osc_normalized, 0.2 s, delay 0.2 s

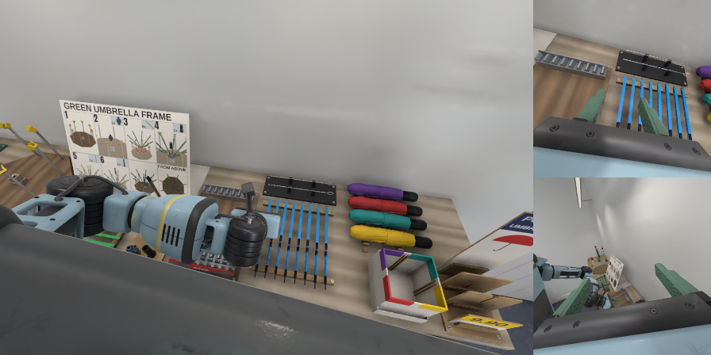R 435 -235 539, 31 95 -7, 95 -31 4, 110. L 439 115 103, 74 5 -67, 7 -100 0, 59. Base. Head 14 49. Camera 115 19 639, 63 16 -76, 25 -97 0

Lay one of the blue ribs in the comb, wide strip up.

[0.000, 0.000, 0.000, 0.000, 0.000, 0.000, -1.00, 0.003, -0.001, -0.064, 0.000, 0.000, 0.000, 0.69, 0.000, 0.000, 0.000, 0.000, 0.000]
